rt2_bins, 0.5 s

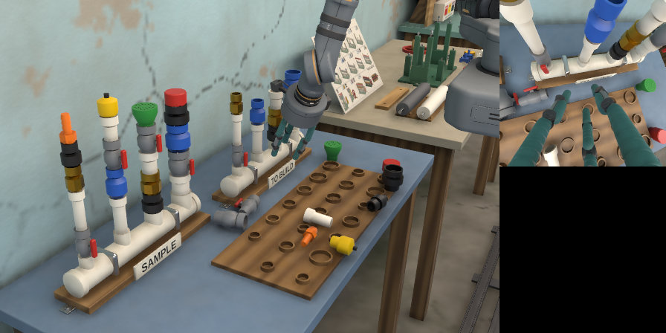R 564 24 906, 41 -29 -87, 42 -78 46, 50. Base. Camera -55 1245 1504, 46 -78 -43, -86 -51 0

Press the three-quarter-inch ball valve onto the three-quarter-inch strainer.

0 141 167 98 180 155 90 155 128 128 128
